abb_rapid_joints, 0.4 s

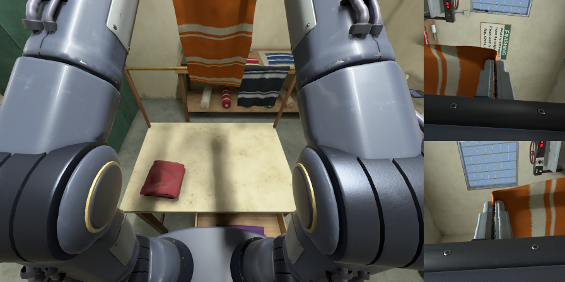R joints -78 34 -86 55 19 29 -93, 593 -100 1621, 100 7 0, 0 0 -100, 2. L joints -77 32 -80 54 10 29 -88, 596 96 1621, 100 -7 0, 0 0 100, 2. Torso joints 590. Base. Head 0 50. Camera 49 0 1599, 64 0 -77, 0 -100 0
T_ROB_R: MoveAbsJ [-78.5,33.6,-85.7,54.5,18.5,29.4,-92.6], vmax, fine, tool0;
T_ROB_R: g_MoveTo 1.9;
T_ROB_L: MoveAbsJ [-76.9,31.7,-79.7,53.6,9.9,29.2,-87.7], vmax, fine, tool0;
T_ROB_L: g_MoveTo 1.8;
Set_torso [589.7];
Set_base [0.0,0.0,0.0];
Set_head [0.0,49.9];

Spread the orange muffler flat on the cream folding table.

T_ROB_R: MoveAbsJ [-78.6,33.4,-86.1,52.7,18.0,31.2,-91.9], vmax, fine, tool0;
T_ROB_R: g_MoveTo 0.3;
T_ROB_L: MoveAbsJ [-77.4,31.5,-80.1,52.0,9.4,31.1,-87.3], vmax, fine, tool0;
T_ROB_L: g_MoveTo 0.5;
Set_head [0.1,49.9];
